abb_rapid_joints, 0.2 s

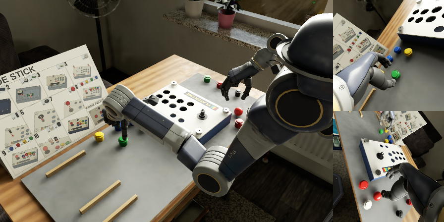R joints 26 -2 -10 116 30 -93 -50, 357 -182 109, 1 1 -100, 74 67 1, 45, tips 15 17 124, 23 76 125, 6 77 125, -10 40 66, -21 39 59. L joints 9 26 2 76 22 -74 -40, 544 215 76, 1 0 -100, -88 47 -1, 45, tips 15 -17 124, 24 -77 125, 7 -77 125, -10 -40 66, -22 -39 59. Torso joints 684. Base. Camera -35 630 715, 53 -58 -62, -73 -68 2
T_ROB_R: MoveAbsJ [25.6,-1.9,-10.4,115.6,30.4,-92.5,-50.1], vmax, fine, tool0;
T_ROB_R: g_MoveTo 44.9;
T_ROB_R: Set_thumb [14.9,16.6,124.3];
T_ROB_R: Set_index [23.3,76.3,125.1];
T_ROB_R: Set_middle [6.0,76.7,124.9];
T_ROB_R: Set_ring [-9.8,40.0,66.0];
T_ROB_R: Set_little [-21.4,39.2,59.3];
T_ROB_L: MoveAbsJ [8.7,25.9,2.3,76.1,22.1,-74.0,-39.8], vmax, fine, tool0;
T_ROB_L: g_MoveTo 45.2;
T_ROB_L: Set_thumb [15.2,-16.7,124.3];
T_ROB_L: Set_index [24.1,-77.2,125.4];
T_ROB_L: Set_middle [6.6,-76.6,125.0];
T_ROB_L: Set_ring [-9.8,-40.2,66.0];
T_ROB_L: Set_little [-21.5,-39.3,59.4];
Set_torso [684.1];
Set_base [0.0,0.0,0.0];

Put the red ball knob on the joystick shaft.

T_ROB_R: MoveAbsJ [28.0,-0.2,-6.5,112.0,34.5,-97.7,-61.3], vmax, fine, tool0;
T_ROB_R: g_MoveTo 45.1;
T_ROB_R: Set_thumb [15.0,16.3,124.3];
T_ROB_R: Set_index [23.2,76.4,125.1];
T_ROB_R: Set_middle [6.0,76.8,124.9];
T_ROB_R: Set_ring [-9.9,40.0,65.5];
T_ROB_R: Set_little [-20.8,39.6,58.6];
T_ROB_L: g_MoveTo 45.1;
T_ROB_L: Set_thumb [15.3,-16.6,124.3];
T_ROB_L: Set_index [24.1,-77.3,125.4];
T_ROB_L: Set_ring [-9.9,-40.1,65.7];
T_ROB_L: Set_little [-21.3,-39.2,58.8];
Set_base [-0.1,-0.1,0.0];
